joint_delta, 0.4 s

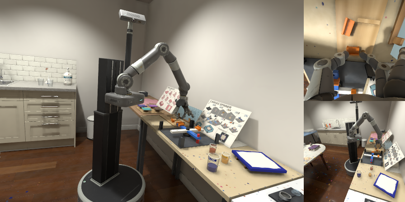R joints -48 39 4 106 -15 41 -14, 397 412 77, 0 -1 -100, 53 85 -1, 32, tips 0 -29 176, 30 125 157, 0 27 178, -30 124 157. Torso joints 811. Base. Camera 961 -1026 516, -51 83 -20, 84 54 10

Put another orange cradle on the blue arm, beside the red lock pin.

R501504500502503491504499t500500500i500500500m500500500r500500500 B500500500
